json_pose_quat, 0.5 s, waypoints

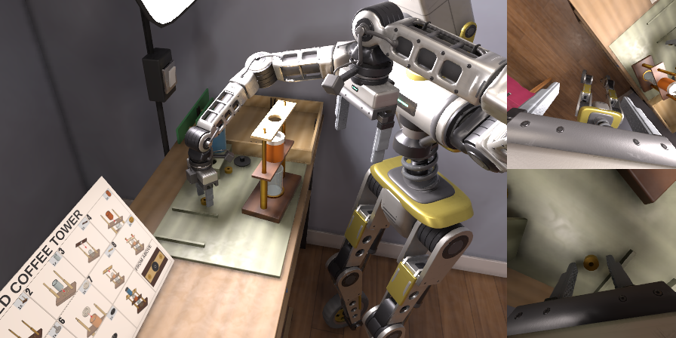R 517 -281 837, -1 0 -100, -17 98 0, 52. L 312 138 1247, 0 0 -100, 0 -100 0, 110. Base. Camera 727 667 1664, -29 -74 -60, -93 37 -1
{"right": {"position": [0.517, -0.281, 0.837], "rotation": [0.003, 0.087, -0.996, 0.000], "gripper": 0.052}, "left": {"position": [0.312, 0.138, 1.247], "rotation": [0.000, 1.000, 0.000, 0.000], "gripper": 0.110}, "base": [0.000, 0.000, 0.000]}

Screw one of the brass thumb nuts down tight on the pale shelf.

{"right": {"position": [0.518, -0.282, 0.825], "rotation": [0.001, 0.085, -0.996, 0.001]}}
